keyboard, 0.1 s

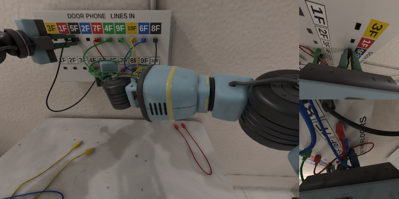R -174 148 468, -48 0 88, 0 100 0, 12. L -267 43 471, 53 1 85, 0 -100 1, 12. Base. Head 2 31. Camera 1208, 0 51 86, 100 0 0

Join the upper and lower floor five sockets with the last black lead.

R> s3 x12 L> x12
